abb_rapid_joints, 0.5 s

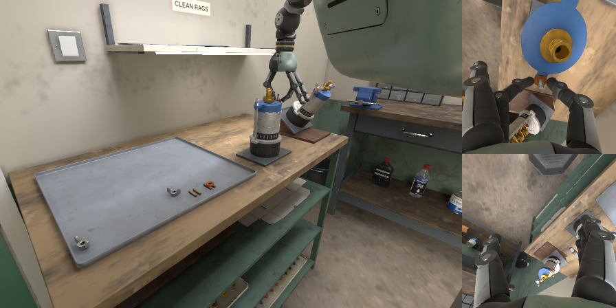R joints 141 36 -123 121 -69 34 79, 449 -185 362, 0 0 -100, 0 100 0, 126, tips 0 -75 145, 23 74 147, 0 74 147, -23 74 147. L joints 105 -4 -128 53 -67 34 26, 659 35 203, 0 1 -100, 54 84 0, 20, tips 0 22 145, 23 -87 141, 0 -16 145, -23 -91 139. Torso joints 833. Base. Camera -153 219 343, 92 -2 -40, -2 -100 2
T_ROB_R: MoveAbsJ [140.8,35.8,-123.5,120.7,-69.1,33.6,79.1], vmax, fine, tool0;
T_ROB_R: g_MoveTo 126.1;
T_ROB_R: Set_thumb [0.0,-75.3,145.1];
T_ROB_R: Set_index [23.0,73.6,146.7];
T_ROB_R: Set_middle [0.0,73.6,146.7];
T_ROB_R: Set_ring [-23.0,73.6,146.7];
T_ROB_L: MoveAbsJ [104.6,-4.1,-127.5,52.5,-67.1,34.4,26.2], vmax, fine, tool0;
T_ROB_L: g_MoveTo 19.9;
T_ROB_L: Set_thumb [0.0,22.0,144.7];
T_ROB_L: Set_index [23.0,-86.9,141.4];
T_ROB_L: Set_middle [0.0,-15.6,145.1];
T_ROB_L: Set_ring [-23.0,-90.9,138.7];
Set_torso [833.1];
Set_base [0.0,0.0,0.0];

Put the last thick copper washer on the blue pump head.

T_ROB_R: MoveAbsJ [140.8,35.8,-123.4,120.8,-69.1,33.6,79.2], vmax, fine, tool0;
T_ROB_L: MoveAbsJ [109.4,-1.2,-124.8,57.4,-70.1,34.8,26.2], vmax, fine, tool0;
T_ROB_L: g_MoveTo 30.7;
T_ROB_L: Set_thumb [0.0,25.6,144.6];
T_ROB_L: Set_index [23.0,-99.8,131.5];
T_ROB_L: Set_middle [0.0,-23.7,146.2];
T_ROB_L: Set_ring [-23.0,-100.9,130.7];
